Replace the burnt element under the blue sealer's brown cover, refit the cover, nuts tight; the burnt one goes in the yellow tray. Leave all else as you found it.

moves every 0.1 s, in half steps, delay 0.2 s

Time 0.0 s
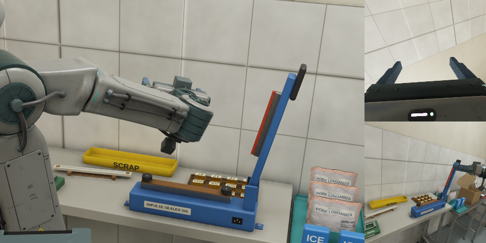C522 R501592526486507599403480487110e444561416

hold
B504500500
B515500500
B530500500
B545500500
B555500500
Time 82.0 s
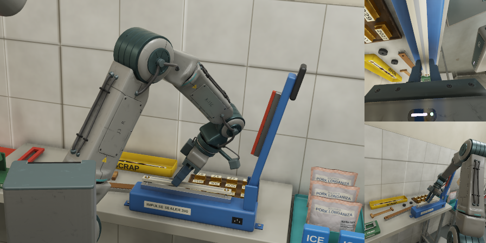C522 R507672564448584513475500403017e486570507

R500508500
R500504500
hold
hold
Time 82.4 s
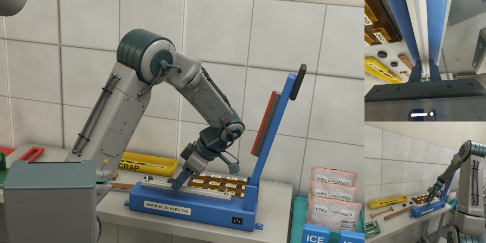C522 R507674564448584514475500403017e487571508

R500504500500500500515
hold
hold
hold
R500494500
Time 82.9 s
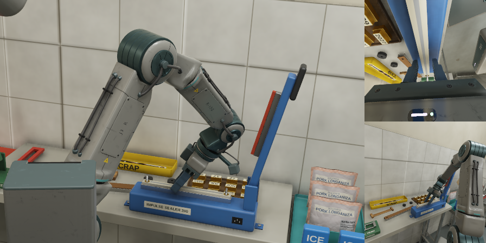C522 R507675564447584514475500403032e488571508

R500486500
R498472500500500500511
R496456501
R485450508500498500500
R465456522500496500500
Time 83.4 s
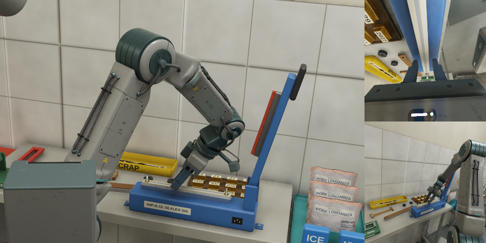C522 R506671564447584514475500403043e485569506

R437470538500494500500
R415484552500494500500
R400494560500492502500
R393498566500492502500
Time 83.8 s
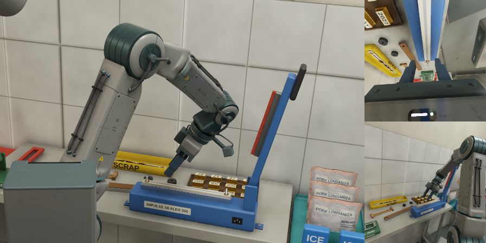C522 R498663569447584512478500402043e479567506

R389500568500490500500
R389502568500490500500
R401514562500492500500
R419532549500494500500e504516538
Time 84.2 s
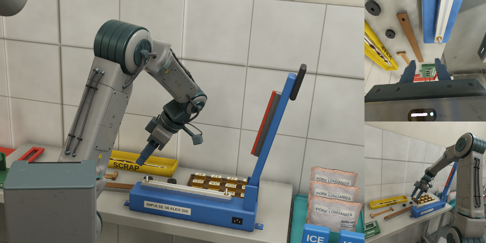C522 R476663582446584508484500401043e474567511

R443548533500494500500
R467554521
R483552511502496502500
R492544503
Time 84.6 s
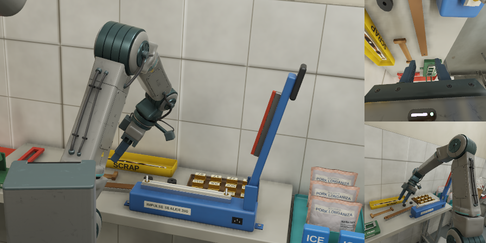C522 R461670592446584505489499401043e475571519

R498530500500498500500
R500520500
R500510502
R500504500
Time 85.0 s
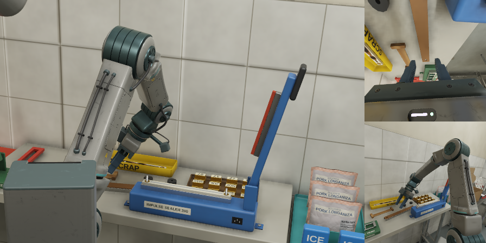C522 R460678593446584505491500400043e477573523

R500500500
hold
hold
R500516500
R500534500
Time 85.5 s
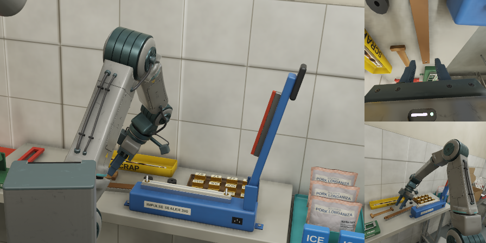C522 R460679593446584505491500400043e477573523

R500548500
R500550500
R500544498502502500500
R502534498
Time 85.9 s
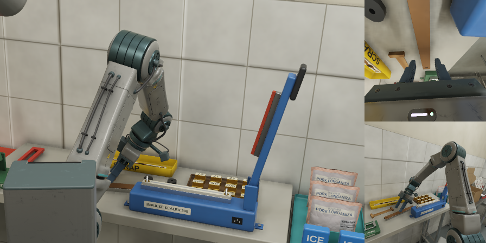C522 R460687593446584505491500400043e480576527

R502522500
R500514500
hold
hold
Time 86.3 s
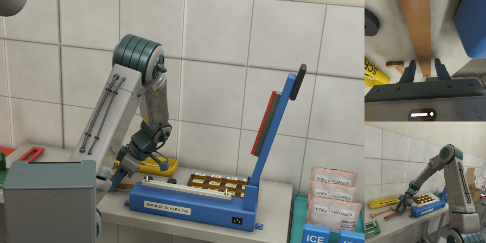C522 R460692593446584506490500401043e482579530

R500500500500500500460
R500500500500500500460
R500500500500500500466
hold
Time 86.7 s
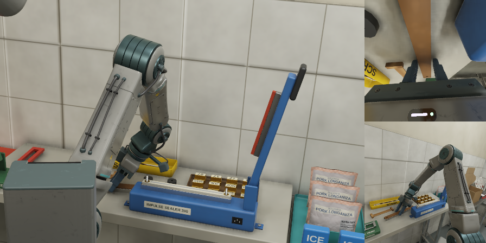C522 R460692593446584506490500401026e482579530

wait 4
R500490500
R500476500
R500452500
R502432500
R504408499500502500500
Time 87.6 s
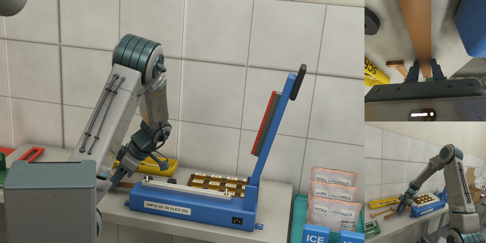C522 R460689593446584506490500401026e480577527

R508398497500504500500
R522408486498506500500
R542428473498506500500
R572458456500506502500
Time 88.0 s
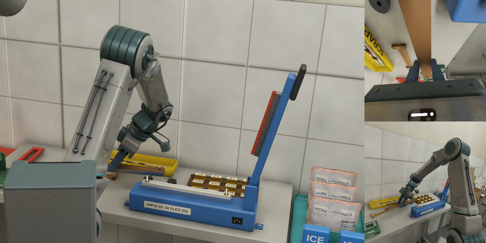C522 R461671592446584507488501401026e474569518

R596480442500508500500
R613494432500510500500
R616496429500510500500
R611496432500508500500e530500471
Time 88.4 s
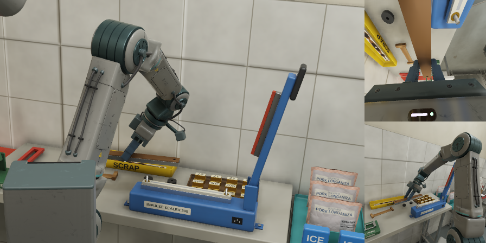C522 R476663583446584510483500401026e475567510

R600498440498508500500
R583502450498506500500
R564506459500504500500
R544514471
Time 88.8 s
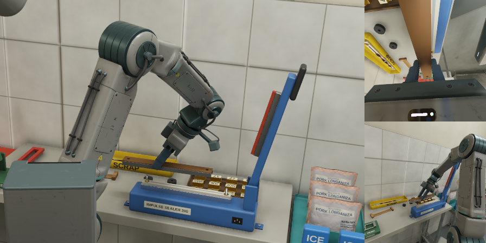C522 R498663569447584513477500403026e480567505

R531518481500502500500
R515518492
R506514497
R500508500500500498500
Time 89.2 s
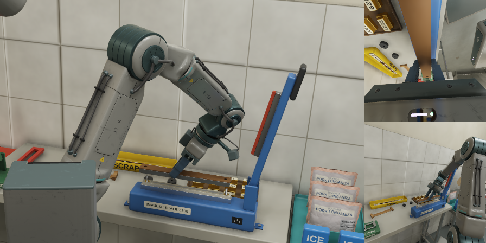C522 R506666564447583514475500403026e484568505

hold
hold
hold
R498506500
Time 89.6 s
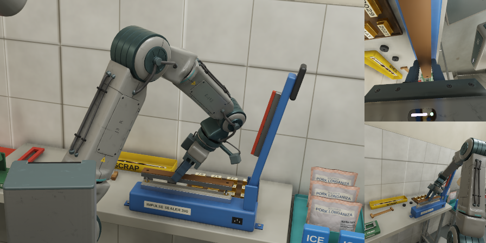C522 R507667564447584514475500403026e484569505

R498512500
R498516500
R500514500
R500512500
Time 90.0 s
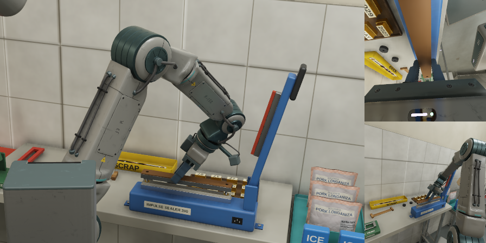C522 R506669564447584514475500403026e485569506

R500512500
R500512500
R500512500
R500508500
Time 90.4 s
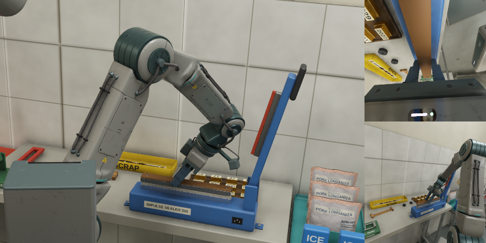C522 R506672564447584514475500403026e486570507

hold
hold
hold
R500506500
R500510500
